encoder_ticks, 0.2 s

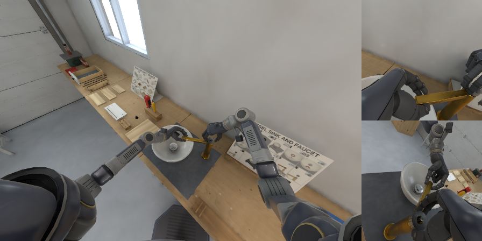R joints 28 39 -42 72 62 -91 -72, 501 -117 1073, 0 0 -100, 2 100 0, 33, tips 15 21 124, 24 70 125, 7 70 125, -10 43 56, -22 42 51. L joints 59 34 -92 79 85 -29 8, 512 38 1046, -6 -81 -58, -100 8 0, 17, tips 15 -31 125, 24 -63 125, 7 -63 125, -10 -41 58, -21 -40 53. Torso joints 821. Base. Camera 110 10 1679, 65 8 -76, 13 -99 0
2365,2494,1569,2869,2749,1009,1232,33,15,21,124,24,70,125,7,70,125,-10,43,56,-22,42,51,2725,2436,996,2947,3019,1715,2134,17,15,-31,125,24,-63,125,7,-63,125,-10,-41,58,-21,-40,53,821,0,0,2048

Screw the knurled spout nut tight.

2368,2483,1572,2878,2736,1021,1262,18,20,61,108,21,49,119,6,52,117,-11,43,56,-21,42,51,2724,2437,997,2946,3021,1714,2133,3,16,-45,121,23,-56,123,6,-57,122,-11,-42,56,-21,-41,51,821,0,0,2048
